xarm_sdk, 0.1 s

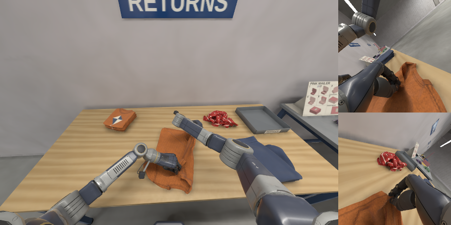R 649 -188 884, 8 -18 -98, 43 -88 19, 0, tips 14 38 125, 24 48 125, 6 50 125, -10 43 56, -22 42 51. L 383 -39 855, -6 -42 -91, 13 90 -42, 0, tips 14 -41 124, 23 -47 124, 6 -51 125, -10 -43 56, -22 -42 51. Base. Head 0 40. Camera 119 0 1506, 76 0 -65, 0 -100 0
right.set_servo_cartesian([648.6, -187.8, 884.2, 168.8, 0.2, 25.8])
right.set_gripper_position(0)
right.move_thumb(13.9, 37.8, 124.5)
right.move_index(24.3, 48.3, 125.1)
right.move_middle(6.3, 49.6, 125.2)
right.move_ring(-10.0, 43.4, 55.8)
right.move_little(-21.8, 42.1, 51.0)
left.set_servo_cartesian([383.4, -38.6, 855.4, -155.0, 0.0, 171.6])
left.set_gripper_position(0)
left.move_thumb(13.9, -40.9, 123.8)
left.move_index(23.3, -47.2, 124.4)
left.move_middle(5.6, -50.7, 125.2)
left.move_ring(-10.0, -42.6, 55.8)
left.move_little(-21.9, -41.9, 50.7)
base.move(0.0, 0.0, 0.0)
head.move(-0.1, 40.1)

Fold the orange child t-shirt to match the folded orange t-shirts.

right.set_servo_cartesian([652.1, -169.1, 885.7, 165.5, 0.2, 27.1])
right.move_thumb(20.7, 79.4, 100.5)
right.move_index(16.7, 28.8, 114.8)
right.move_middle(3.8, 30.3, 112.9)
right.move_ring(-10.2, 43.7, 55.5)
right.move_little(-21.2, 41.2, 51.6)
left.set_servo_cartesian([383.6, -38.5, 855.3, -155.0, 0.0, 171.6])
left.move_thumb(21.3, -79.8, 100.5)
left.move_index(17.8, -30.5, 115.4)
left.move_middle(4.6, -31.8, 112.8)
left.move_ring(-10.1, -42.5, 55.8)
left.move_little(-21.5, -41.9, 50.6)
base.move(0.0, -0.1, 0.0)
